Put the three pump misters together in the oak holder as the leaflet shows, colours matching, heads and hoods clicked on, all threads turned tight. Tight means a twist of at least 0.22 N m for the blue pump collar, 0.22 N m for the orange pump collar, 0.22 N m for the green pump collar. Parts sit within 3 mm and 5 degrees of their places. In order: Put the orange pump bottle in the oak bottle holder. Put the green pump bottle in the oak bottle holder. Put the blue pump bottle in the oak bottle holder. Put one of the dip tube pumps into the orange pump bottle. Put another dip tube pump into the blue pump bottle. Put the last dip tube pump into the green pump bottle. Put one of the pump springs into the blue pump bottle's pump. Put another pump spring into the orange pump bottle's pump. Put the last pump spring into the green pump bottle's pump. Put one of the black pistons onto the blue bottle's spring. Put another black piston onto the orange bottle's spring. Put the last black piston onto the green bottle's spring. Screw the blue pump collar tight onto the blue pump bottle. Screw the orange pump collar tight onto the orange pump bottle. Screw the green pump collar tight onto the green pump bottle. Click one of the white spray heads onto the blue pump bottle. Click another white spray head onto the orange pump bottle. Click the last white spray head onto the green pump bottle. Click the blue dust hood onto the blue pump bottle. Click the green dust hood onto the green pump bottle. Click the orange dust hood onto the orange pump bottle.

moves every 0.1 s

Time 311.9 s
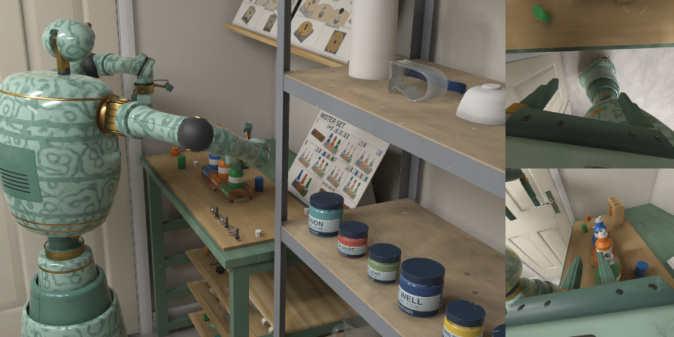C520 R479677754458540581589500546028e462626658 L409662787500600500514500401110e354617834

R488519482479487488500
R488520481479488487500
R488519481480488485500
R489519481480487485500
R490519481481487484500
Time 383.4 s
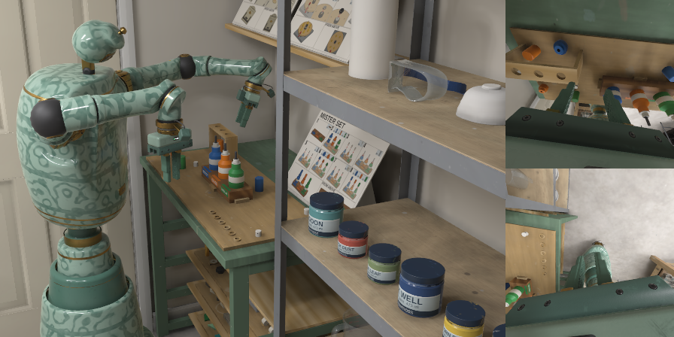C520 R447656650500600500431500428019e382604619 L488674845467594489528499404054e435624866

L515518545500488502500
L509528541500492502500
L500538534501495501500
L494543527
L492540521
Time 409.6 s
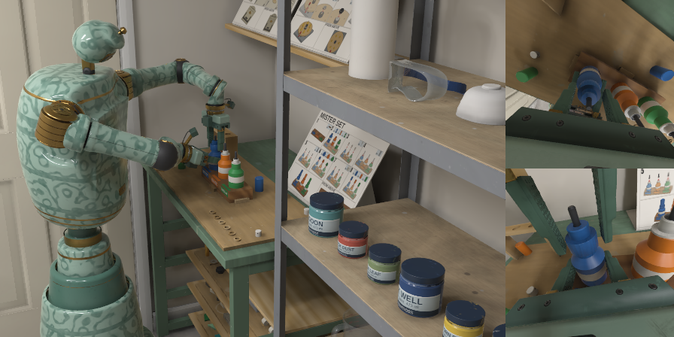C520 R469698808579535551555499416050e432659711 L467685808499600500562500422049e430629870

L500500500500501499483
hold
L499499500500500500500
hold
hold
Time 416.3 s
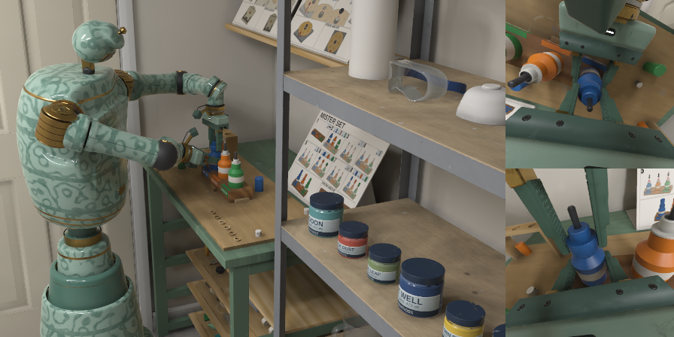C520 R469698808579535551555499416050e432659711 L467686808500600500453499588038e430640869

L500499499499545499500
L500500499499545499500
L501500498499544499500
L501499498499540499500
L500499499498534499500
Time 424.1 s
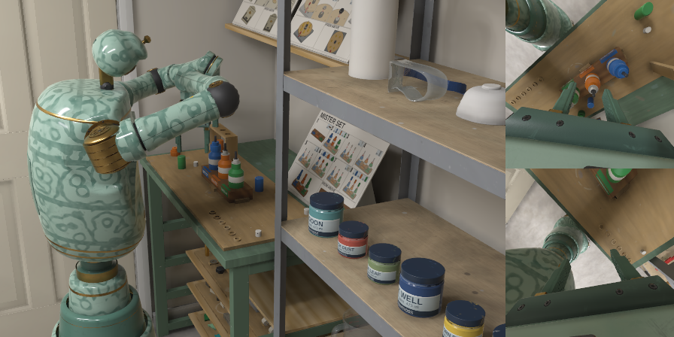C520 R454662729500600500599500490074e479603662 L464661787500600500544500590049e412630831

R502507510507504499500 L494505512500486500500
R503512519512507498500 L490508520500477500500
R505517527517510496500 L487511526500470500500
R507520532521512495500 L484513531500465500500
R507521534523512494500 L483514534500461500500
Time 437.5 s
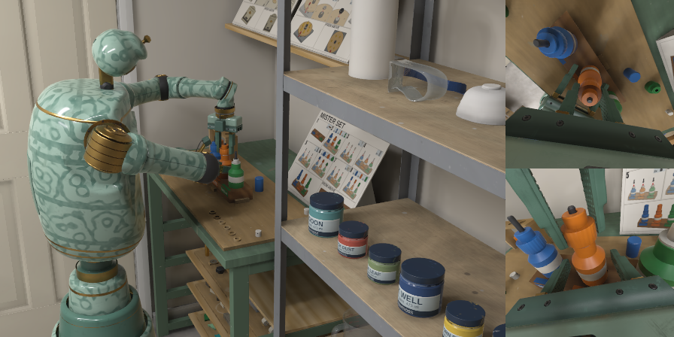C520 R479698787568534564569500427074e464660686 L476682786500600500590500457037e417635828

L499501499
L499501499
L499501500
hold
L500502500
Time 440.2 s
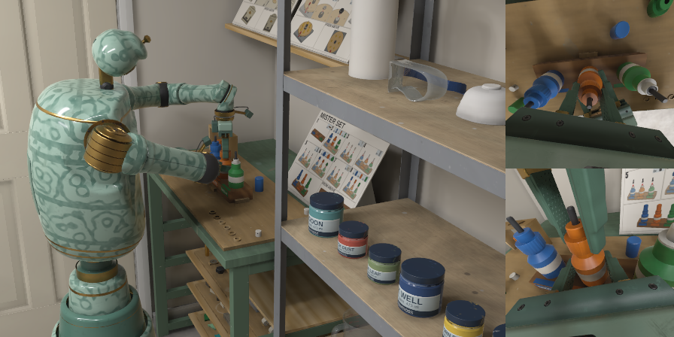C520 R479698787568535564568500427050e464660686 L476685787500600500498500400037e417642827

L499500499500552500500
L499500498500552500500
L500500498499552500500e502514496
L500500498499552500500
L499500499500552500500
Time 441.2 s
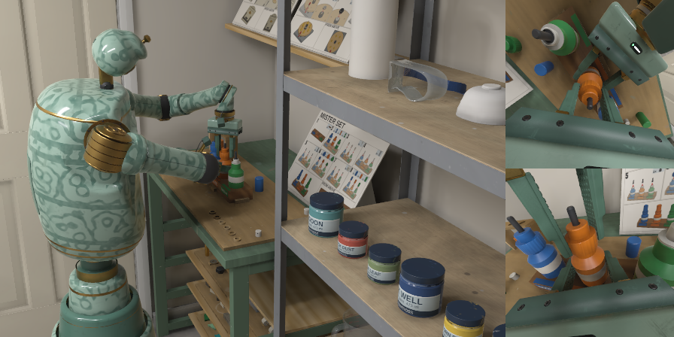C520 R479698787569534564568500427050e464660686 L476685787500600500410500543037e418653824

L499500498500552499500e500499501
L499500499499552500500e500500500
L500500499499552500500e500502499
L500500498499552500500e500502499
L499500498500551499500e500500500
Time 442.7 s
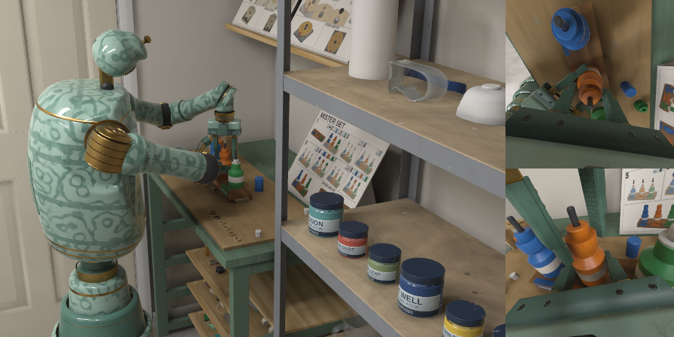C520 R479698787568534564569499427050e464660686 L476686786500600500599500488049e419660821

L499499500500501500500
L499499500500495500500
L499500500500475500500
L500500500500455500500e499491504
L500499500500448500500
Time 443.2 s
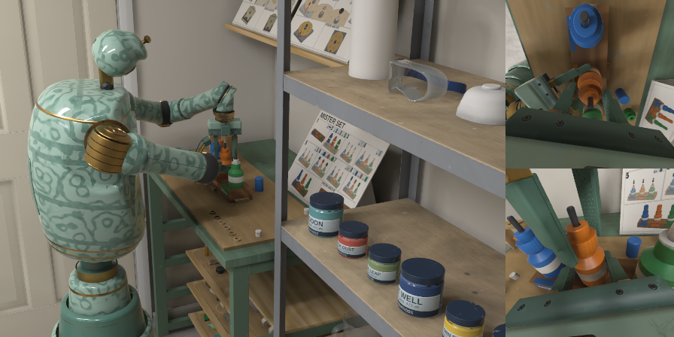C520 R479698787568534564569499427050e464660686 L476686786500600500597500523049e419657822

L500499500500447500500
L500500500500447500500
L500500500500446501500
L499499500500447501500e499489504
L499499500500447500500
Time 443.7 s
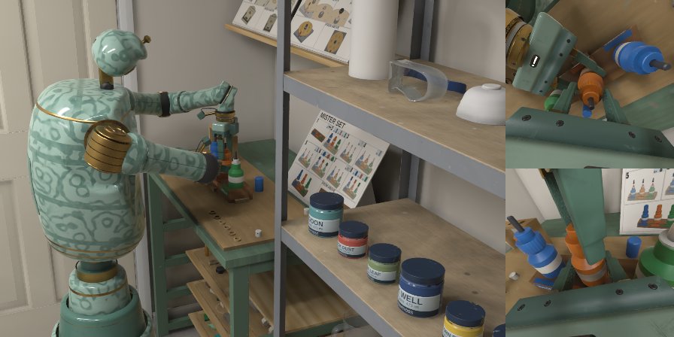C520 R479698787568534564569499427050e464660686 L476686786500600500531500595049e418650825

L499500500500447500500
L500499500500447500500
L500499500500447500500
L500499500500447500500
L500500500500446501500
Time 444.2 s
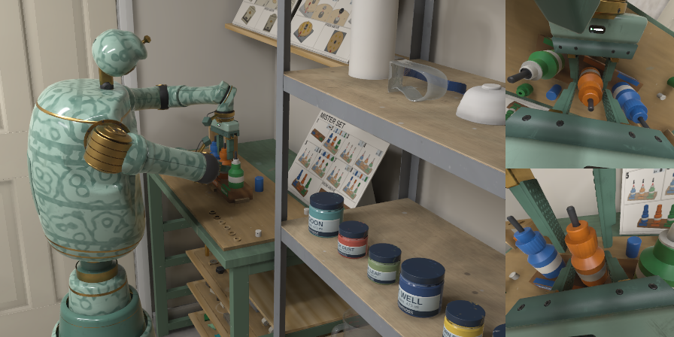C520 R479698787568534564569499427050e464660686 L476686786500600500435500576049e417643827

L499500500500446501500
L499499500500447500500
L499499500500447500500
L500500500500447501500
L500500500500447501500
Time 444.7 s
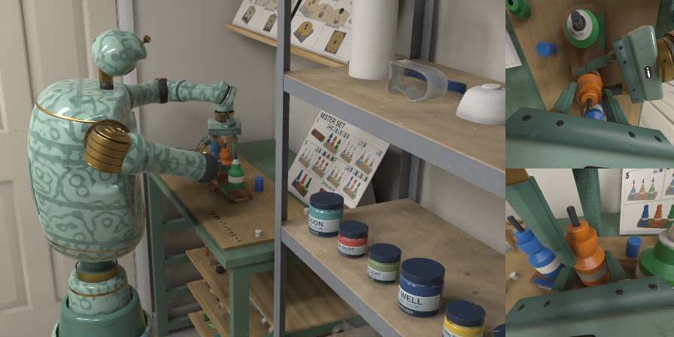C520 R479698787568534564569499427050e464660686 L476686786500600500402500483049e417637828

L500499500500447501500
L500499500500447500500
L500499500500447500500
L499499500500447501500
L499500500500446501500
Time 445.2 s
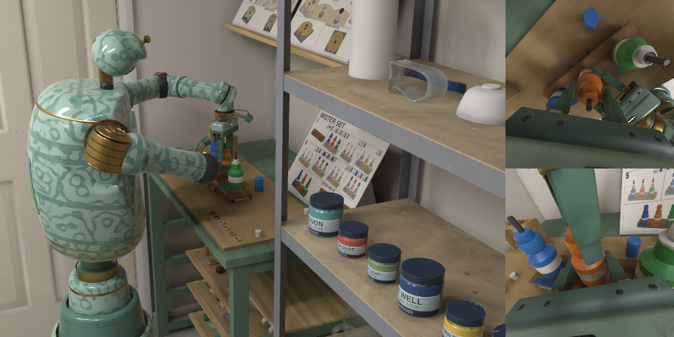C520 R479698787568534564569499427050e464660686 L476686786500600500464500407049e417632829

L500500500500447500500
L500499499500447500500
L499499500500447501500
L499499500500447501500
L500499500500452500500
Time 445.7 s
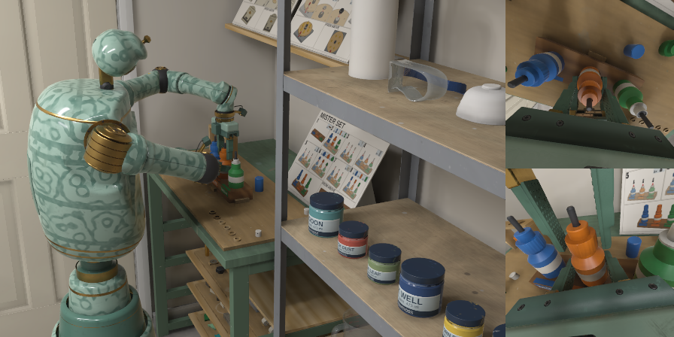C520 R479698787568534564569499427050e464660686 L476686786500600500561500421049e417628829

L500499500500471500500
hold
L499500499
L499500499500500500482
hold
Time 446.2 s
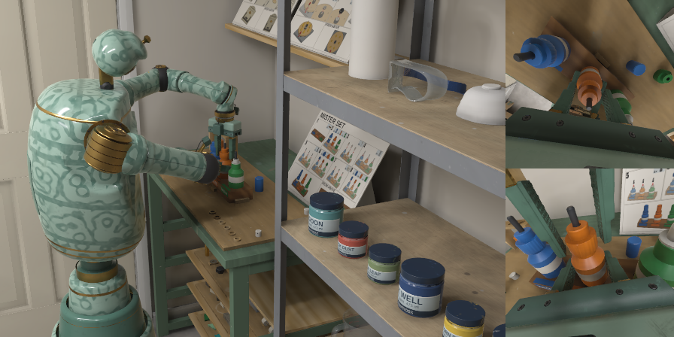C520 R479698787568534564569499427050e464660686 L476686786500600500579500439047e417627829

hold
hold
hold
L500500500500501500492
hold
hold
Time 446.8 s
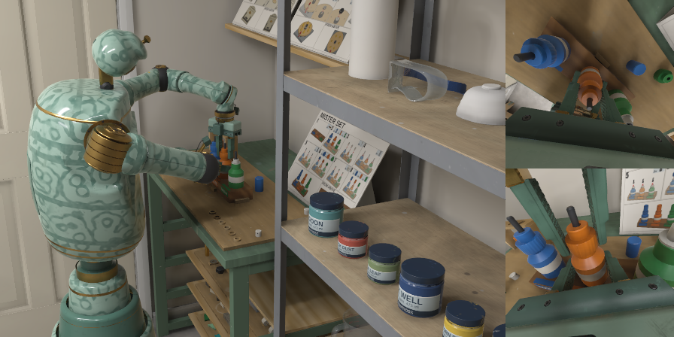C520 R479698787568534564568500427050e464660686 L476686786500600500579500439038e417627829

L500500500500522499500
L500500500500544499500
L500500500500550499500
L500500499500551499500
L500500499500552499500
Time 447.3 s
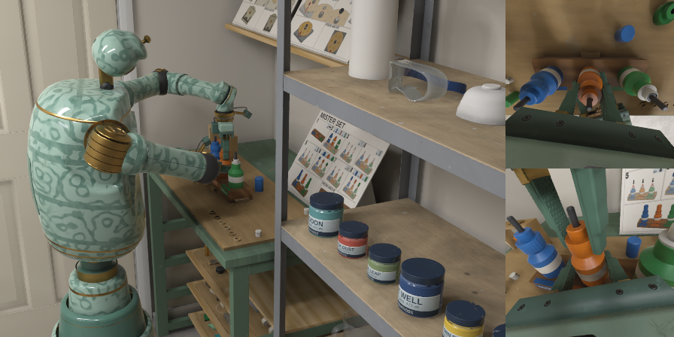C520 R479698787569534564568500427050e464660686 L476686786500600500509500400038e417630829

L500500499500552500500
L500500499500551500500
L500500499499551499500
L500500499499552499500
L500500499500552499500
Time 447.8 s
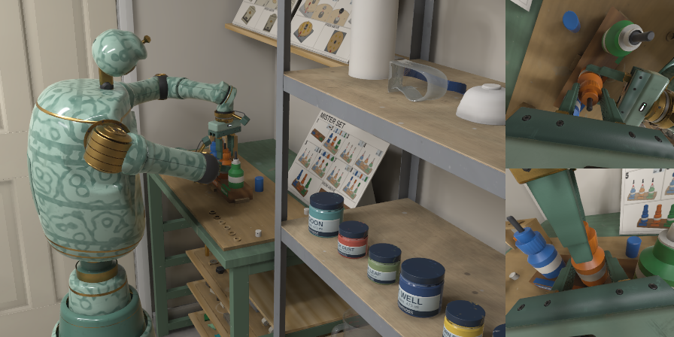C520 R479698787569534564568500427050e464660686 L476686787500600500421500438038e417634829

L500500499500551500500
L500500498500551500500
L500500498499552499500
L500500498499552499500
L500500499500551500500e501513498
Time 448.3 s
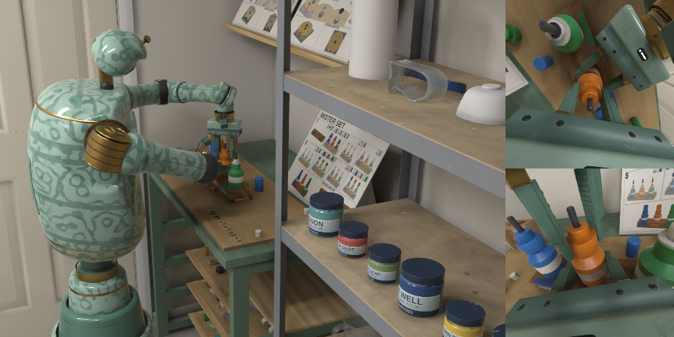C520 R479698787569534564568500427050e464660686 L476686787500600500405500532038e417639828

L500500498500551500500
L499500498499552499500
L499499499499552499500
L499499499500551500500
L500499498500551500500
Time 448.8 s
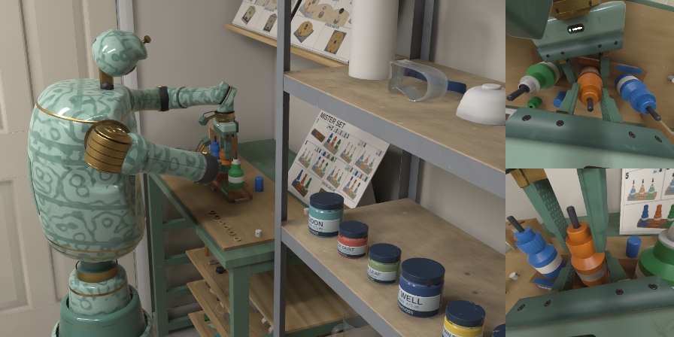C520 R479698787569534564568500427050e464660686 L476686787500600500474500597038e417645827

L500499498500552500500
L499499498499552499500
R499500500 L499499499499552499500e500515495
L499499498500552500500
L500499498500551500500
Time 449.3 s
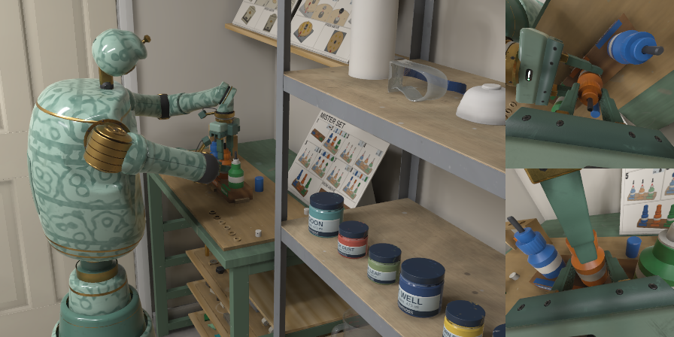C520 R479698787569534564568500427050e464660686 L476686787500600500567500574038e418652825

L500500498499551500500
L499499499499551500500
L499499499500548499511e502515493
L500499499500530500500
L500499499500510500500
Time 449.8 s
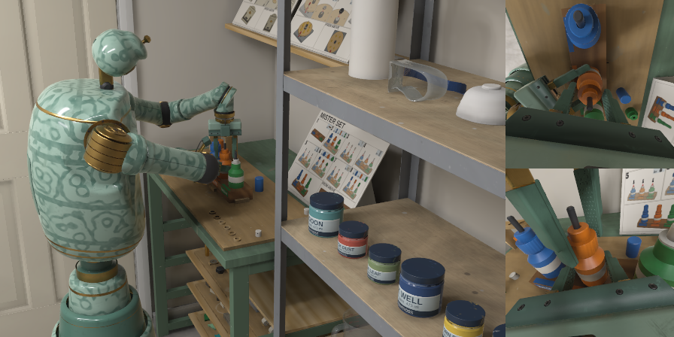C520 R479698787569534564569499427050e464660686 L476686786500600500600500508049e419658822

hold
L499500500500497500500
L499500500500480501500
L500500500500463501500
L500499500500456500500
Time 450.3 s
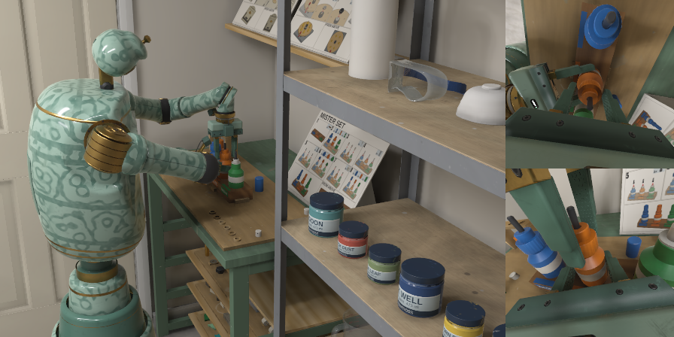C520 R479698787568534564569499427050e464660686 L476686786500600500590500544049e419656823

L499499500500455500500
L499499500500455500500
L500500500500455500500e499492503
L500500499500455500500
L499499500500455500500
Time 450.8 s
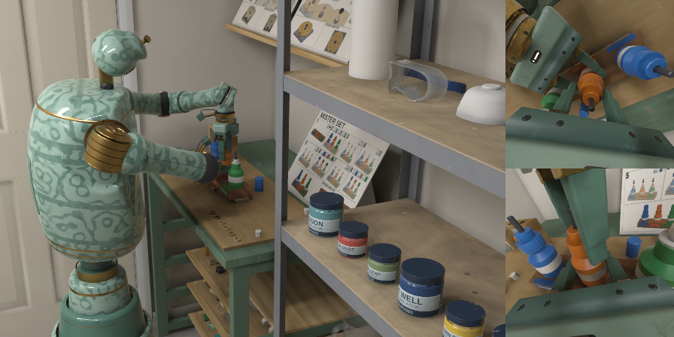C520 R479698787568534564569500427050e464660686 L476686786500600500524500597049e418650825

L499499500500455500500
L500499500500455500500
L500499500500455500500
L499500500500458500500
L499500500500474500500
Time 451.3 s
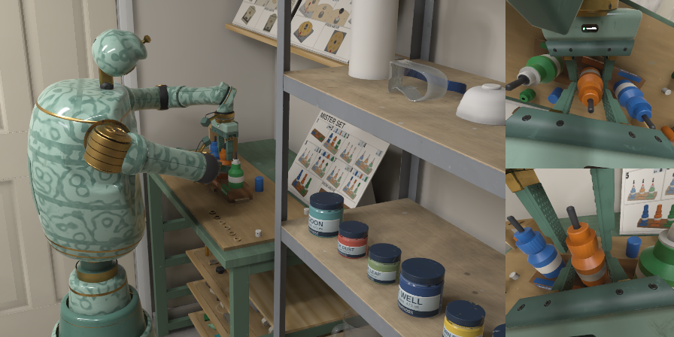C520 R479698787568534564569499427050e464660686 L476686786501600500446500584049e417644827

hold
hold
hold
L500499499500500500479
hold
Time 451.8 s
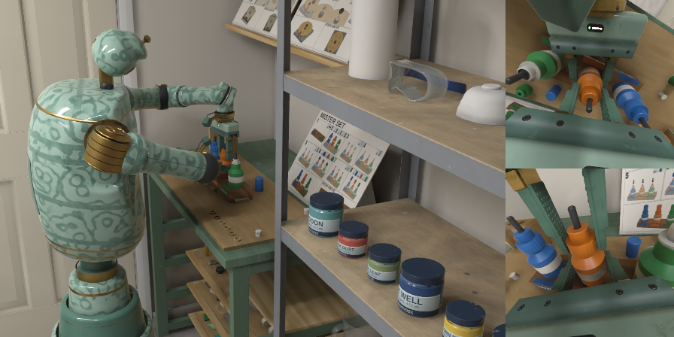C520 R479698787568534564569500427050e464660686 L476686787500600500443500582038e417643827

hold
hold
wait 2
L500499499500517500500
L500499499500534500500
L500499499500540500500
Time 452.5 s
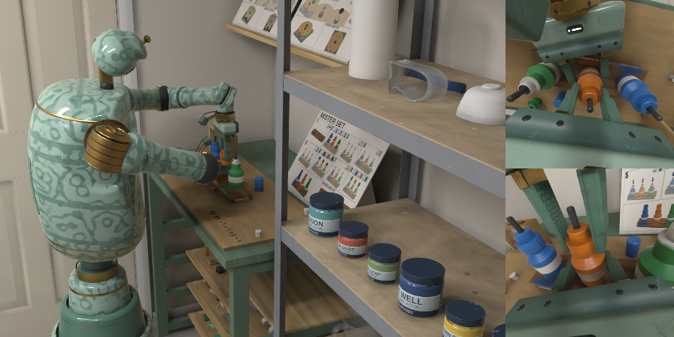C520 R479698787568534564568500427050e464660686 L476686787500600500473500596038e417645827

L500499499500540500500e501512497
L499499499500540499500
L499499499499540499500
L500499499500537500500
L500499499500533500500
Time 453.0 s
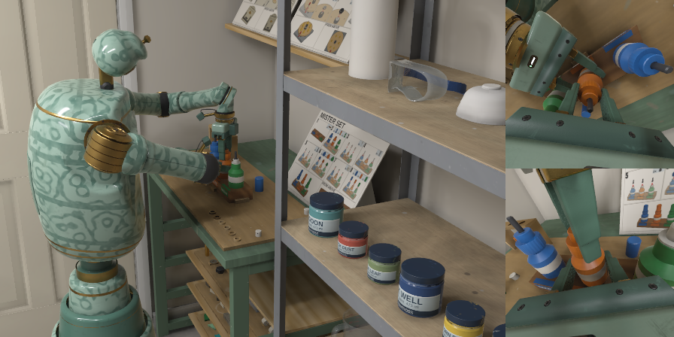C520 R479698787569534564568500427050e464660686 L476687787500600500544500590038e418650825

L500499498500527500500
L500499499500520500500
L500499499500514500500
L500499499500510500500
L500499499500506500500
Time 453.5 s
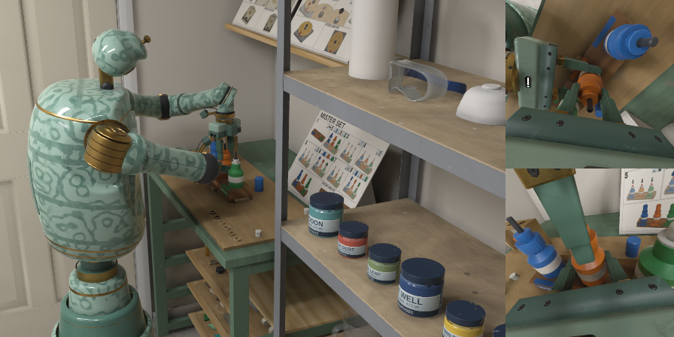C520 R479698787569534564568500427050e464660686 L476687787500600500569500572038e418652825

hold
hold
L499499499500506500500
L499499499500511499500
L500499499500509500500
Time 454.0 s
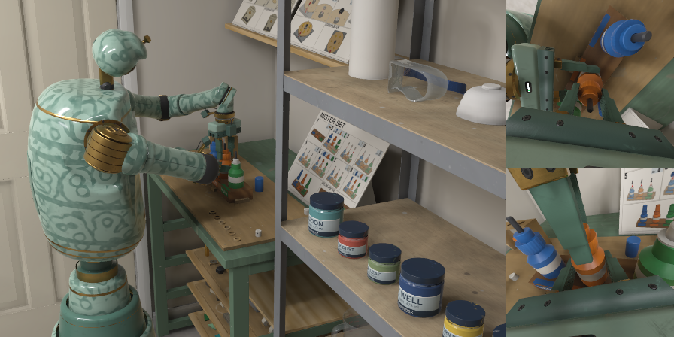C520 R479698787569534564568500426050e464660686 L476687787500600500576500565038e418653824

hold
hold
hold
R499500500500498500523 L499499499500501499511
hold
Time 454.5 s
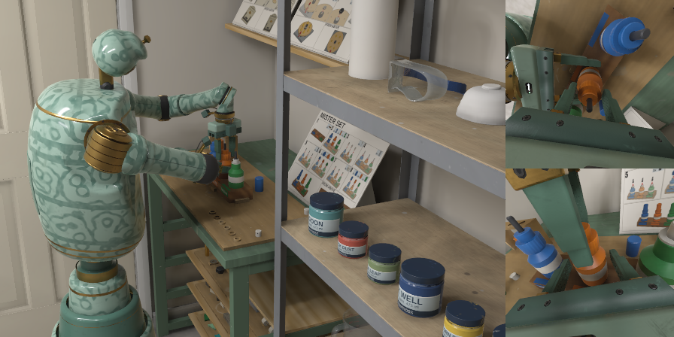C520 R479698787569534564568500427073e464660686 L476687786501600500577499564049e418653824

R500499500
hold
hold
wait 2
R495497495 L500492500500500501500
R489494489 L500482500
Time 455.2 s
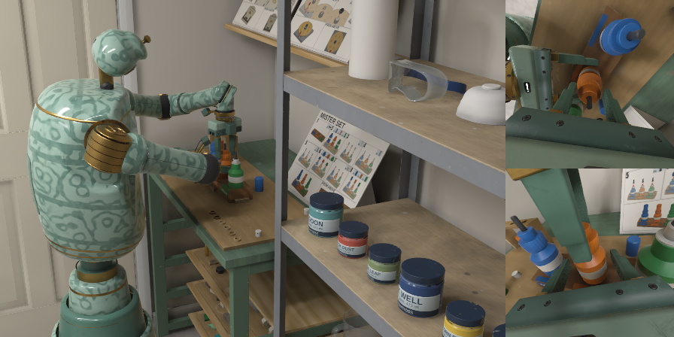C520 R477697786568535565569500427073e465660685 L476684787500600500577500564049e418652824

R482490482499499501500 L500468499
R477487477497497502500e510501485 L502461498500497500509e508464504
R475485473493493505500e517493481 L514475492500485500500e516471497
R474483470489489509500e521485477 L528496485500472500500
R474481468486486511500e522479477 L535513480500466500500
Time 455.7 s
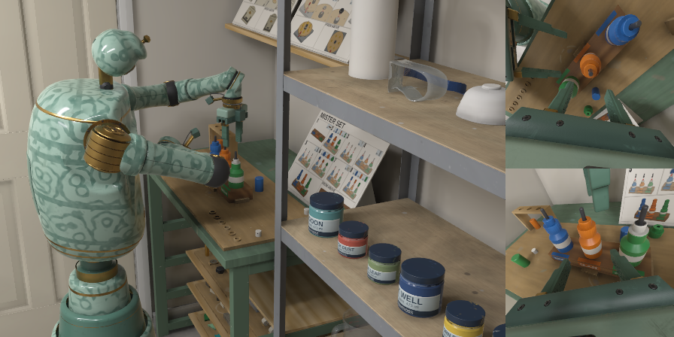C520 R464689772555549568578500437073e472658676 L484674782500600500556500583058e426639823

R473480467484484511500e521473478 L536521479500464500500
R475480465483483510500e520469479 L536525479500463500500
R479480463482483509500 L536525479501464499500
R484482461480483509500 L537525479501464499500
R490482459479483508500 L537524479500464498500
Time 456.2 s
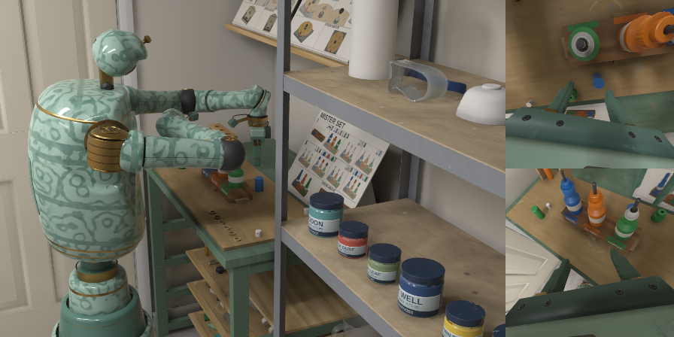C520 R453678752522577559594499466073e483641663 L505687771499600500489500599058e442643808

R495482458478483507500 L536525480500464498500
R499482457478482506500 L534525481500466499500
R503482457478482504500 L530524483501471499500
R507482456478482503500e501470481 L523523486501477498500
R510483457478483501500e499473485 L514518492500486498500
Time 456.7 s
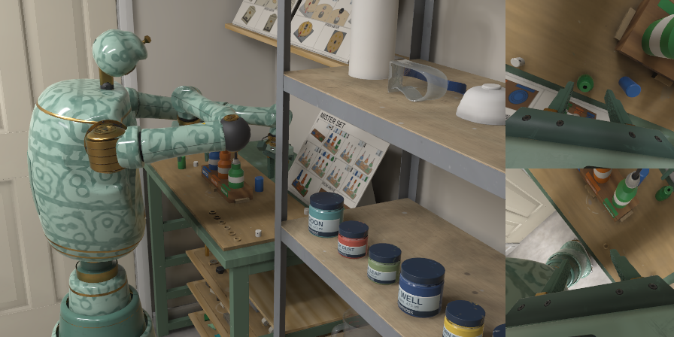C520 R455668728501596528600499500073e486623650 L520700762499600500439499579058e453647790

R511483459479484500500 L506513496500493499500
R511485464481486499500 L501507499
R511488470485488499500
R509492479489492499500 L500500500
R506495487493495499500
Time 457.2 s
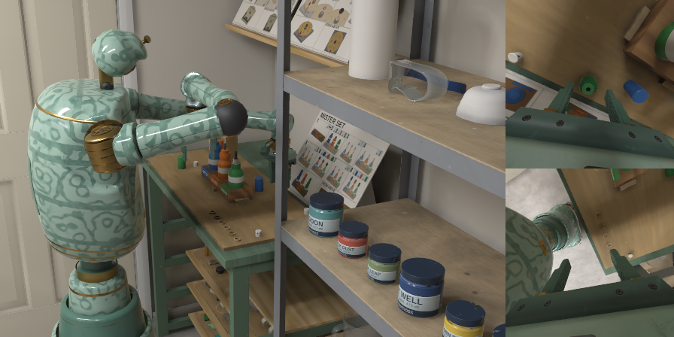C520 R460662712499600502598500522073e485611644 L521703761499600500436500577058e454648787

R502497494
hold
hold
R500500500
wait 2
L502504501500500499500
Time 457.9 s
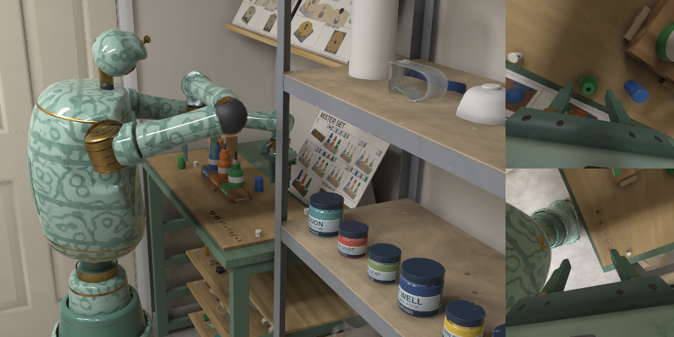C520 R461662711500600500597500523073e484609644 L521703761499600500436500577058e454648787

L505510503
L504517502
L501521500
L500518500
L500510500
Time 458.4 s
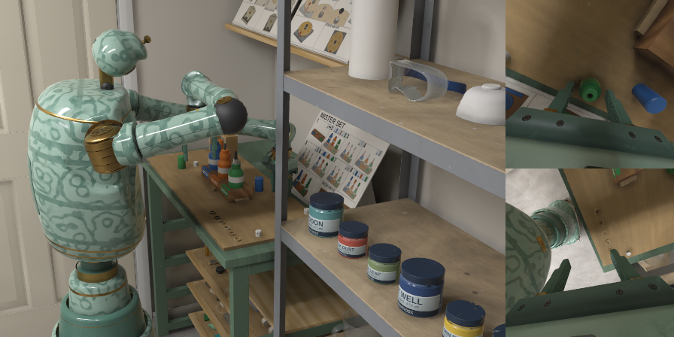C520 R461662711500600500597500523073e484609644 L523712762500600500436500577058e454652784

L499504500
hold
L500500500
hold
L500499500500500500474
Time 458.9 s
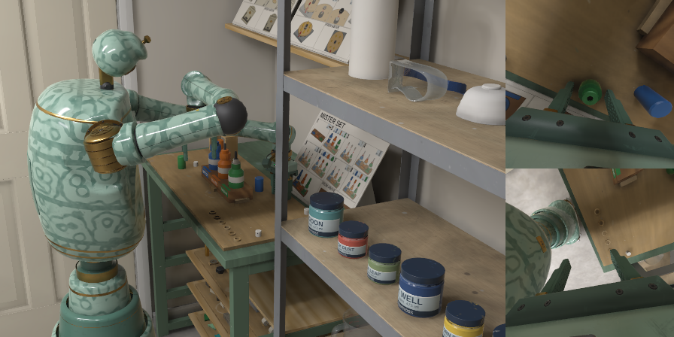C520 R461662711500600500597500523073e484609644 L523713762500600500436500577058e454653784

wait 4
L499499500500500500492
hold
hold
R502502503502500500500 L499493500
R504506508506500501500 L498483500500499500500
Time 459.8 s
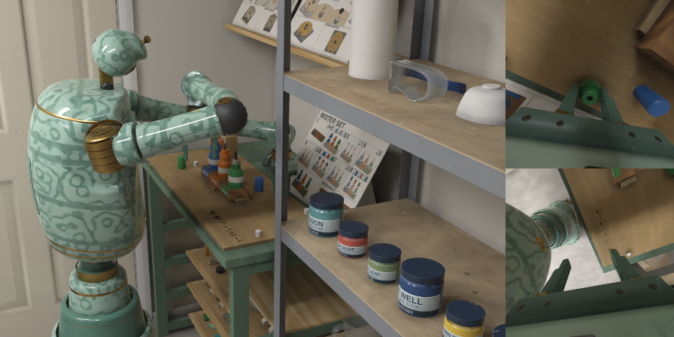C520 R461662712500600501597500523073e485610643 L523712762500600500436500577038e454652785

R508512516512500503500 L494470500500495500500
R512517523517500504500 L488460500500489500500
R515520527521500505500e505559486 L480456501499481501500
R515520529523499506500e500565487 L472457502499474502500
R516520530523499506500 L467460502499469502500
